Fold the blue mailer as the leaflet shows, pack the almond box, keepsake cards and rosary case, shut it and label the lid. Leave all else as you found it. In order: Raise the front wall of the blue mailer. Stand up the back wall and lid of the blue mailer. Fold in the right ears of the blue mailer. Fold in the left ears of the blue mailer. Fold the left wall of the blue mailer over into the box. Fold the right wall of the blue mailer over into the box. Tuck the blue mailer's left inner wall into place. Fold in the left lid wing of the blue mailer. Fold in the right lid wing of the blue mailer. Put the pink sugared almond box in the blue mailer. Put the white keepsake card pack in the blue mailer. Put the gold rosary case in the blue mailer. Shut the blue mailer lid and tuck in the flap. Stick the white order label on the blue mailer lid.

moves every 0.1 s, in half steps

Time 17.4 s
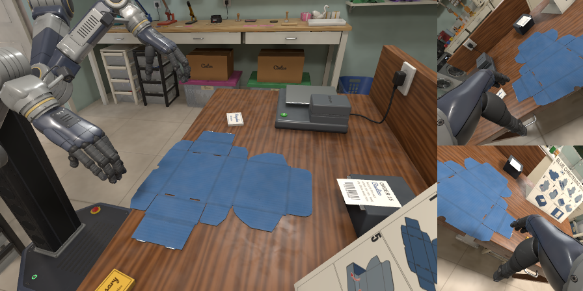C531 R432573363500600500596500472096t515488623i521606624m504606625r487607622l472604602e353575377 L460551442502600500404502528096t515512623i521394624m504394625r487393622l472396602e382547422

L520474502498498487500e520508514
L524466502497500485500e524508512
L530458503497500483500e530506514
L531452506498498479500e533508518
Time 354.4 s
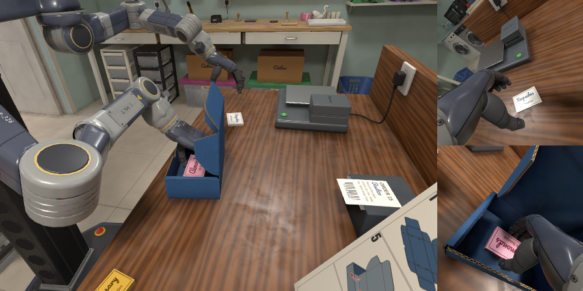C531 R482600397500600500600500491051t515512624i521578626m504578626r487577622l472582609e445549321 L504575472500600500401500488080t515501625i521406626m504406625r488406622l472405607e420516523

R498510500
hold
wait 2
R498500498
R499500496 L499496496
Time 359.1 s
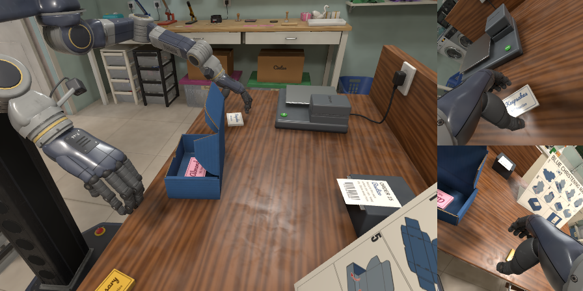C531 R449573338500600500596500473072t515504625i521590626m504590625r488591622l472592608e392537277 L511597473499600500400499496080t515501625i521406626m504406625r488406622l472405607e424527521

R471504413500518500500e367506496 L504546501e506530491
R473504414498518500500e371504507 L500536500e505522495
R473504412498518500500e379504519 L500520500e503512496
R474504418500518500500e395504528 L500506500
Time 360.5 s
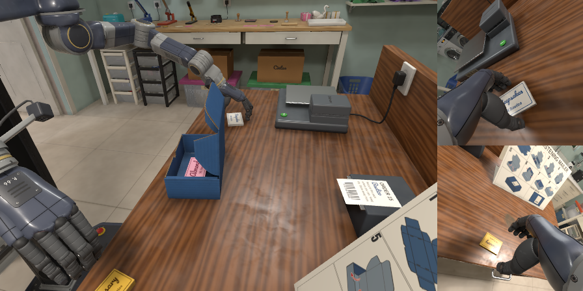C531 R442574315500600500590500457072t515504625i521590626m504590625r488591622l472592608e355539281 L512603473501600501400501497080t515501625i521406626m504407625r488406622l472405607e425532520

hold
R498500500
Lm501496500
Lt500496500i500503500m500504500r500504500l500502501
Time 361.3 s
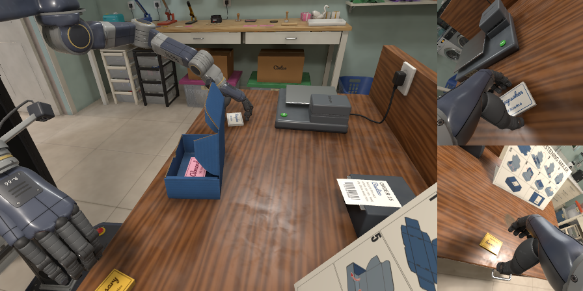C531 R442574315500600500590500457072t515504625i521590626m504590625r488591622l472592608e355539281 L512603473501600501400501497073t515497624i521410626m504408625r488412622l472410608e425532520

Li500503500m500501500r500505500l500508501
Lt500495500i500503500r500505500
Lt500495500i500503500r500505500l500505500
Li500503500r500505500l500505500
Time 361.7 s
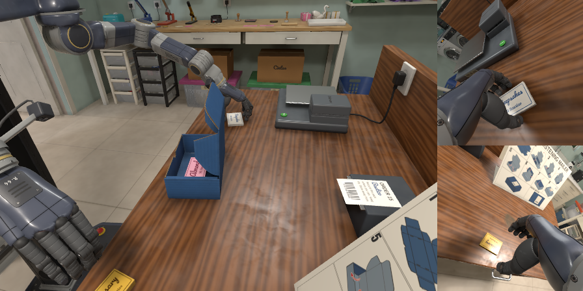C531 R442574315500600500590500457072t515504625i521590626m504590625r488591622l472592608e354539281 L512603473500600501400500497069t515494624i521412626m503408625r488419622l472418609e425532520

Lt500495500i500504500r500505500l500505500
Lt500495500r500505500l500505500
Lt500495500r500505500l500505500
Lt500499500i500504500r500500499l500505500
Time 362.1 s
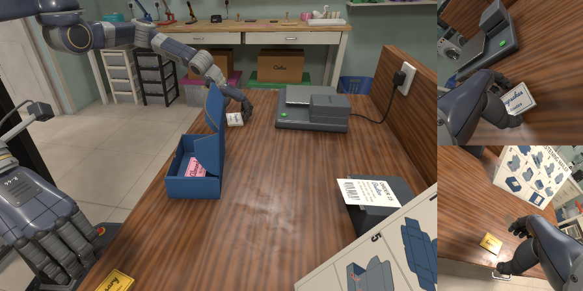C531 R442574315500600500590500457072t515504625i521590626m504590625r488591622l472592608e355539281 L512603473500600501400500497067t515492624i521413626m503408625r488423622l472425609e425532520

Lr500499500l500505500
Li500504500l500505500
Li500505500l500505500
Ll500505500
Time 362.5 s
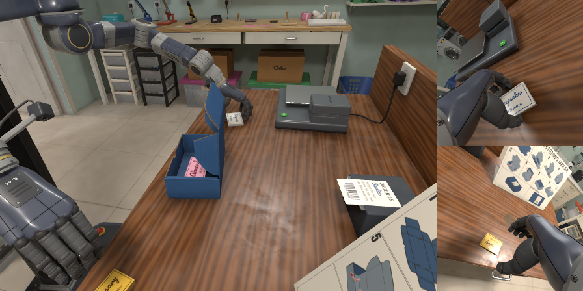C531 R442574315500600500590500457072t515504625i521590626m504590625r488591622l472592608e355539281 L512603473500600500400500497066t515493624i521415625m503408625r488422622l472431609e425532520

Ll500505500
Li500505500l500505500
Ll500505500
Ll500505500
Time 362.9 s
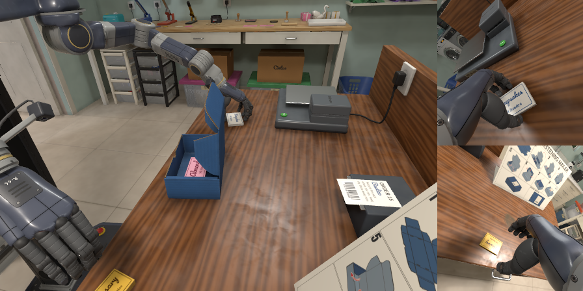C531 R442574315500600500590500457072t515504625i521590626m504590625r488591622l472592608e354539281 L512603473500600500400500497065t515493624i520417625m504408625r488422622l472438609e425532520

Li501505500l501506500
Ll501506500
Ll500506500
Li500505500l500505500
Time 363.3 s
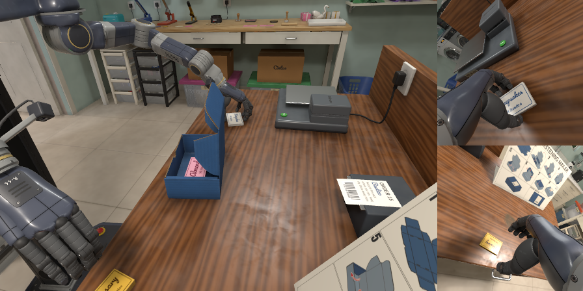C531 R442574315500600500590500457072t515504625i521590626m504590625r488591622l472592608e355539281 L512603473501600500400501497065t515493624i521418625m504409625r488422622l472445609e425532520

hold
hold
Li500505500
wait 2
Lt500494500i500502500m500501500r500498500l498485502
Lt501486499i500506499m500503500l500470500
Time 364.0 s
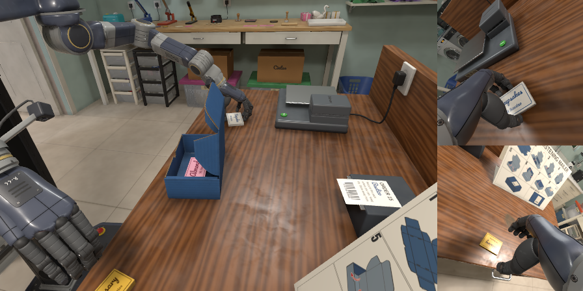C531 R442574315500600500590500457072t515504625i521590626m504590625r488591622l472592608e354539281 L512603473501600500400501497062t515491624i521419625m504409625r488421622l471438611e425532520

Lt501479498i500510499m500506500l501474499
Lt501479498i500512499r500502499
Lt501479497i499515498m500506499r500504499l501499499
Lt501479497i499516498m500504500r500505499l500503500
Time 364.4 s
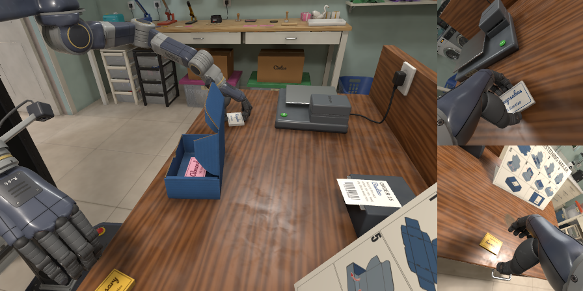C531 R442574315500600500590500457072t515504625i521590626m504590625r488591622l472592608e355539281 L512603473500600500400500497055t515487624i521419625m504416624r487420621l473419609e425532520

Lm500504500r500504500
hold
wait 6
L498496502
L498480502
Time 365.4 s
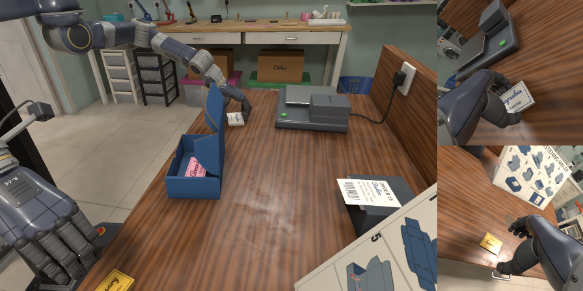C531 R442574315500600500590500457072t515504625i521590626m504590625r488591622l472592608e355539281 L512602473500600500400500497054t515487624i521419625m504418625r487420622l472421609e425531520

L498460502
L498446500
L498438500
L498434500e499456504
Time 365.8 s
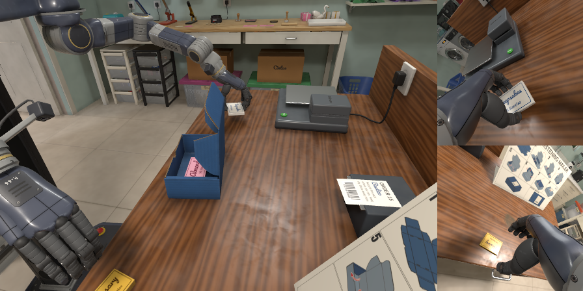C531 R442574315500600500590500457072t515504625i521590626m504590625r488591622l472592608e354539282 L512590473500600500400500497054t515487624i521419625m504418625r487420622l472421609e425526521

L498432500
L498428500
L498444500
L498474500
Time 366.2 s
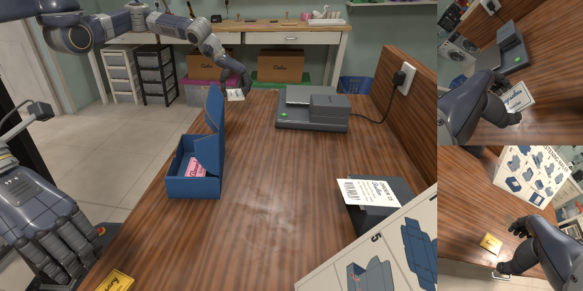C531 R442574315500600500590500457072t515504625i521590626m504590625r488591622l472592608e355539281 L512577473500600500400500497054t515487624i521419625m504418625r487420622l472421609e424518521

hold
hold
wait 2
L498500502
L497500504
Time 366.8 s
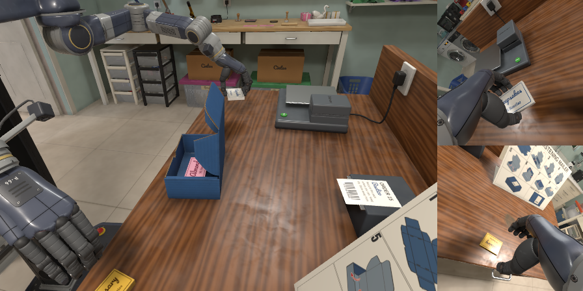C531 R442574315500600500590500457072t515504625i521590626m504590625r488591622l472592608e355539281 L512577473500600500400500497054t515487624i521419625m504418625r487420622l472421609e424518521

hold
hold
hold
L464496475500502500500e489488504
L428494450500506500500
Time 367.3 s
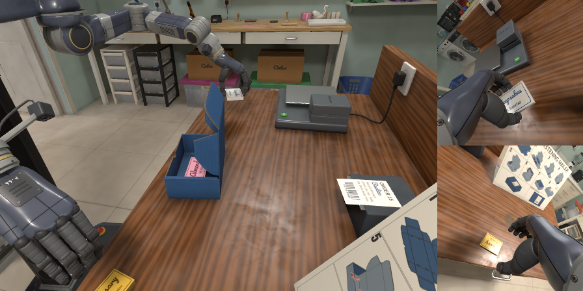C531 R442574315500600500590500457072t515504625i521590626m504590625r488591622l472592608e355539281 L509577472499600500400499498054t515487624i521419625m504418625r487420622l472421609e423517522

L413492442500508500500
L415492442500508500500
L417494442500508500500e489490502
L419494441500508500500e496488501
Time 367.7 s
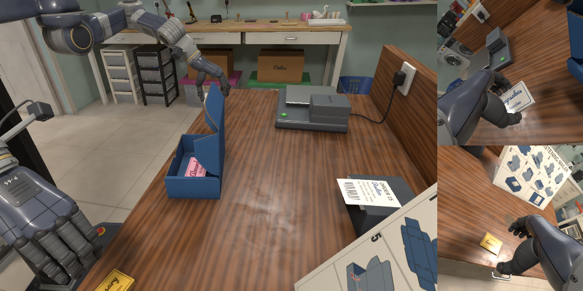C531 R442574315500600500590500457072t515504625i521590626m504590625r488591622l472592608e355539281 L490576459500600500400500504054t515487624i521419625m504418625r487420622l472421609e418515524

L424496438500506502500e511496498
L429498432500506502500e528496491
L434498425e553496477
L441500420e575504465
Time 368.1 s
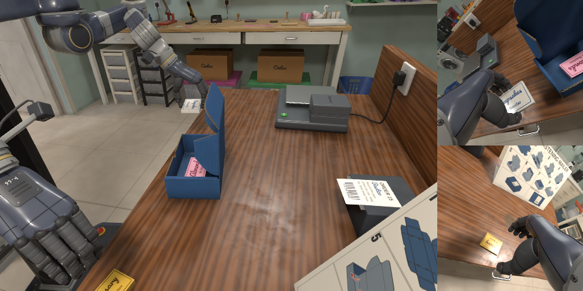C531 R442574315500600500590500457072t515504625i521590626m504590625r488591622l472592608e355539281 L474575444500600500400500508054t515487624i521419625m504418625r487420622l472421609e424514521

L452504416e595508444
L461506412e604508429
L475506410500502500500e602510409
L490506407e595512401
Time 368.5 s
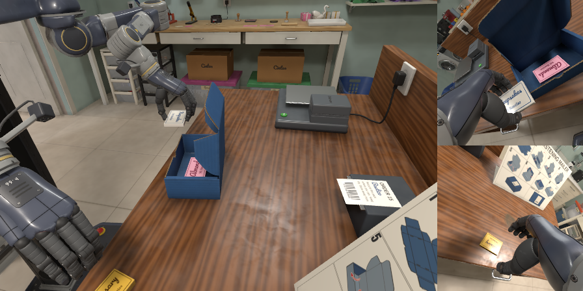C531 R442574315500600500590500457072t515504625i521590626m504590625r488591622l472592608e355539281 L465577425500600501400500508054t515487624i521419625m504418625r487420622l472421609e446516505

L505504405e580512392
L513508407e565512398
L526510413e547512411
L535514427e531512428
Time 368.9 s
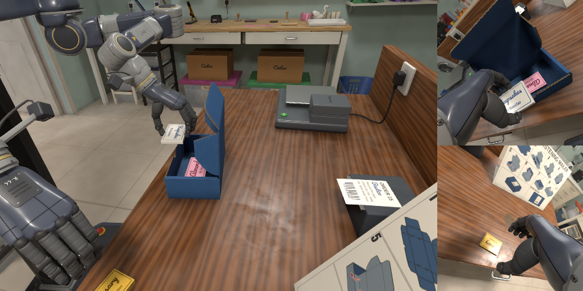C531 R442574315500600500590500457072t515504625i521590626m504590625r488591622l472592608e354538282 L468578404500600501400500508054t515487624i521419625m504418625r487420622l472421609e460519482

L544524449e518520455
L550532468e507516475
L545544486
L535552496498500500500
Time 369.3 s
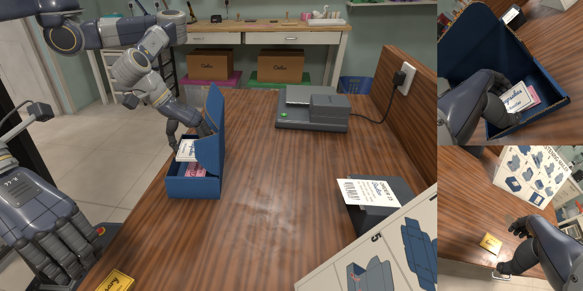C531 R442574315500600500590500457072t515504625i521590626m504590625r488591622l472592608e354539282 L479586395500600501400500508054t515487624i521419625m504418625r487420622l472421609e463523474

L520552502
L508546503
L502540502e499520496
L500532502e500510498
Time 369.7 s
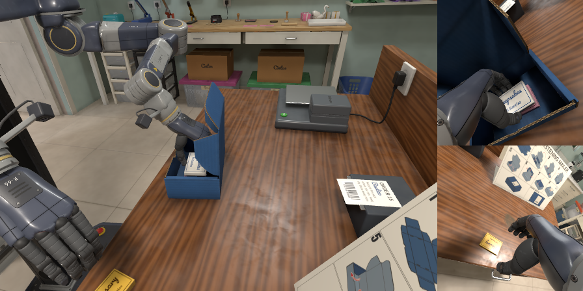C531 R442574315500600500590500457072t515504625i521590626m504590625r488591622l472592608e354539282 L482597395499600501400499508054t515487624i521419625m504418625r487420622l472421609e462529474

L500518502
hold
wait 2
Lt500489499i500508500r500502500
Lt500499500i500500501m500500501r500500501
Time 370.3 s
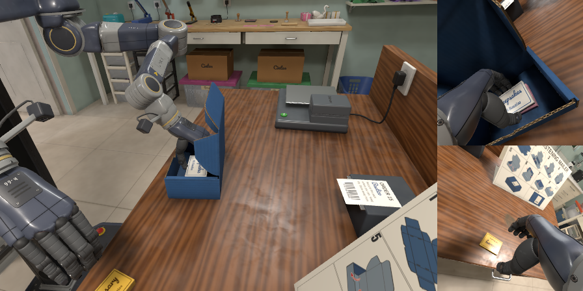C531 R442574315500600500590500457072t515504625i521590626m504590625r488591622l472592608e355539281 L482599395500600500400500508054t515487624i521419625m504418625r487420622l472421609e462530473

Lt500501500i500498500m500498500r500498500l500498500
Lt500502500i500497500m500497500r500497500l500497500
Lt500503500i500497500m500496500r500496499l500496500
Lt500507500i500495500m500494500r500493500l500491500
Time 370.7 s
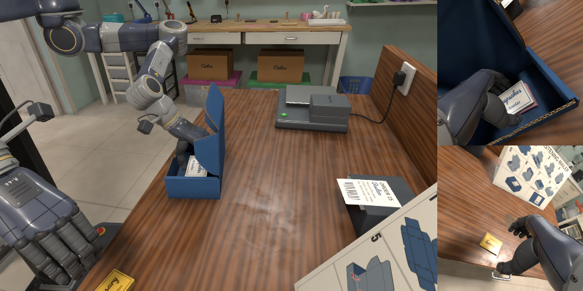C531 R442574315500600500590500457072t515504625i521590626m504590625r488591622l472592608e355539281 L482599395500600500400500508060t515490624i521416626m504415625r487416622l472418610e462530473

Lm500497500
Lt500503500l500495499
L498498502
hold
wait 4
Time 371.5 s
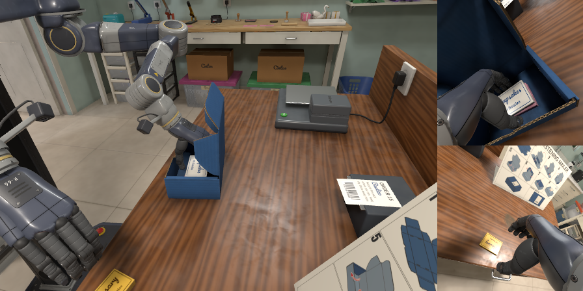C531 R442574315500600500590500457072t515504625i521590626m504590625r488591622l472592608e354539281 L482599395500600500400500508068t515495624i521412626m504412625r487411622l472411609e462530473

L498486502
L498464502
L495446503
L487436504e501462506
